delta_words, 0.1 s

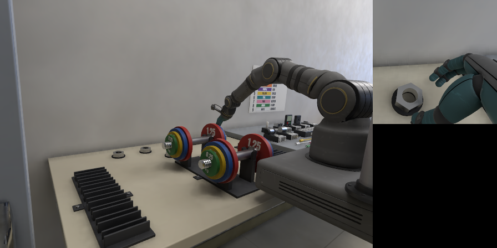R 173 242 1167, -34 94 6, 20 0 98, 52, tips 13 7 105, 20 71 105, 6 72 105. Base. Camera 301, 1 18 98, 100 -4 0

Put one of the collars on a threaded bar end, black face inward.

R left 6 down 10 away 5 cw 1 open 1t500500500i500500500m500500500 B500500500
